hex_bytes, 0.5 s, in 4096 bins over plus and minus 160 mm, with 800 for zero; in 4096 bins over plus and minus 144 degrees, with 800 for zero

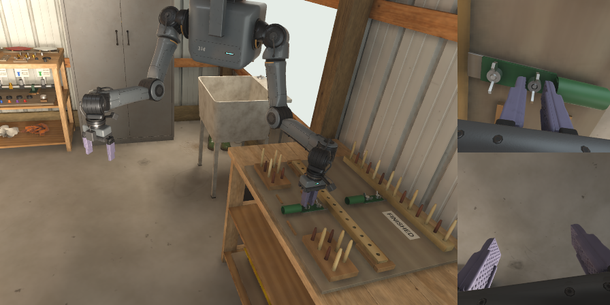R -447 700 1115, 0 100 0, 94 0 -34, 94. L 388 813 1043, 0 100 0, -93 0 -36, 23. Base. Camera 870, 4 50 86, 100 -9 0

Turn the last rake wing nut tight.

8008008008008008000007F37FB7978017FE511C1A800800800
